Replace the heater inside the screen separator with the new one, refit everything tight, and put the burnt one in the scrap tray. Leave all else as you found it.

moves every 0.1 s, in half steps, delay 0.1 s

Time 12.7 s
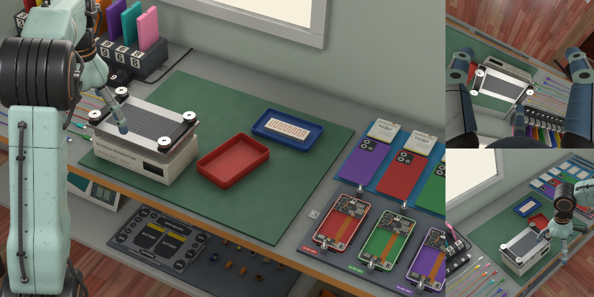C542 R428737546500600499417500555142t500418647i571541647m429541647e432652464

hold
B502502500
B508506501
B515513502
B522519502
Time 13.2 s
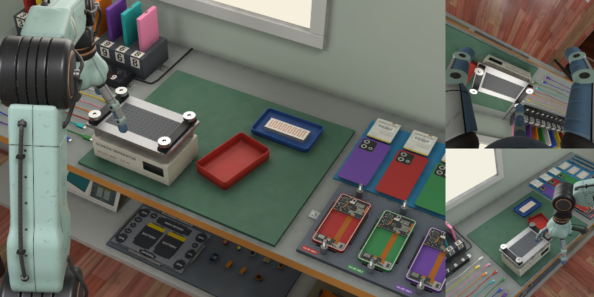C542 R427737550500600500416500555142t500418647i571541647m429541647e431652468

B529524503
B534529503
B538533504
B540534504
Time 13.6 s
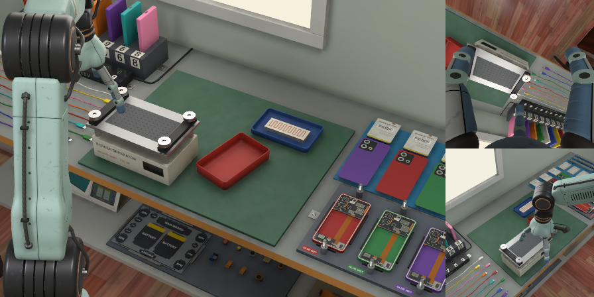C542 R424737569500600499416500554142t500418647i571541647m429541647e428652487

B541535504
B539533504
B537532504
B533529503
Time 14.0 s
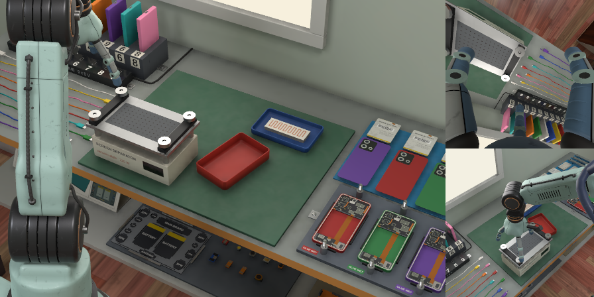C542 R419738592500600499415500553142t500418647i571541647m429541647e425652510

B529525503
B523519503
B516513502
B509507501
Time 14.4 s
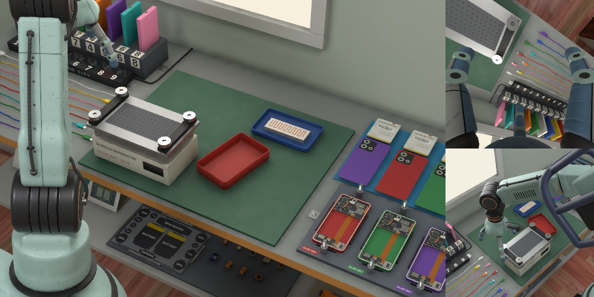C542 R416738606500600499415500552142t500418647i571541647m429541647e422652524

hold
hold
hold
hold
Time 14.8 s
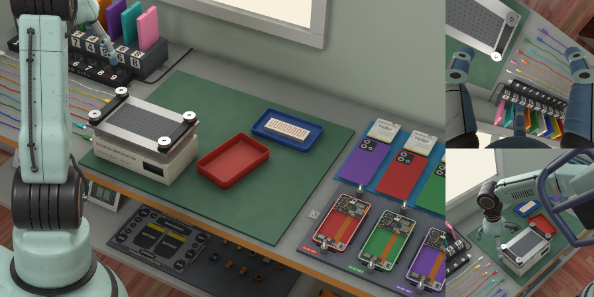C542 R416737606500600499415500552142t500418647i571541647m429541647e422652524

hold
R505500497500506500500t500511500i491495500m509495500
R511500494502512499500t500512500i490494500m510494500
R519502492502524499500t500511500i490495500m510495500
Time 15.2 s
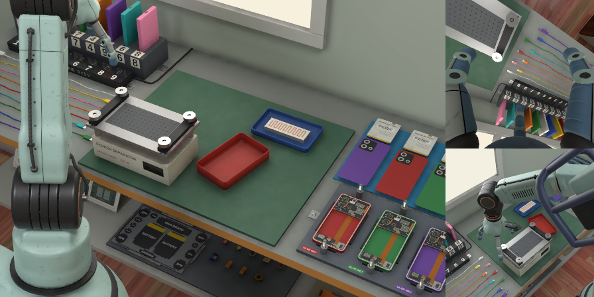C542 R417738606500600500417500556131t500427647i564537647m436537647e423652523

R524502489500534500500t500507499i491495499m509495499
R529502486500546500500t500506500i491495500m509495500
R534502483500558500500t500505500i491494500m509494500
R536502483500568500500t500506500i490494500m510494500
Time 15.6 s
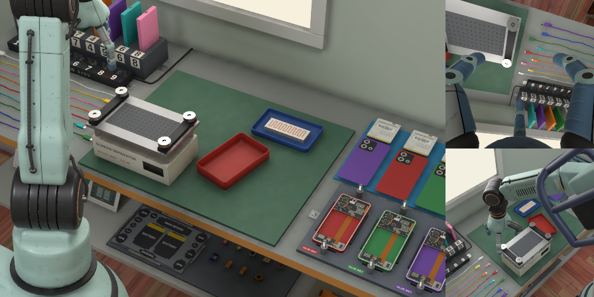C542 R423738603500600500441500581109t500435647i553531647m447531647e424651521

R537502484500576500500t500507500i490494500m510494500
R537502484500580500500t500508500i490494500m510495500
R536504483500580500500t500508500i490494500m510494500
R538504482500580500500t500508500i490494500m510494500
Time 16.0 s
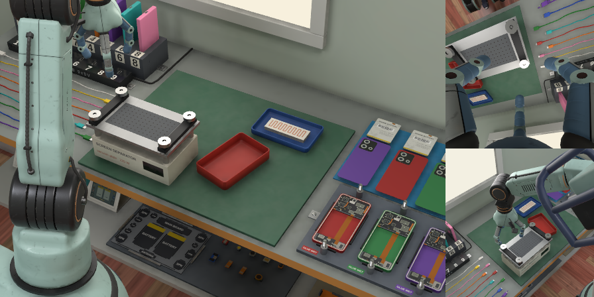C542 R431739599500600500497500600086t500444647i542524647m458524647e425650518

R537502484500580500500t500508500i490494500m510494500
R537502484500582500500t500508500i489494500m511494500
R538504482500582500500t500511500i489494500m511494500
R538504482500582500500t500512500i495497500m505497500
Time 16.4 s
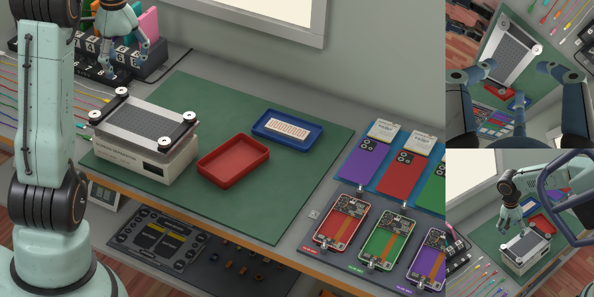C542 R440740596500600500556500583060t500454647i530517647m470517647e426649515

R536502483500582500500t500512500i495497500m505497500
R536502483500580500500t500512500i497498500m503498500
R536502483500580500500t500505499i492496498m508495498
R536504483500580500500t500519493i474485487m526485487
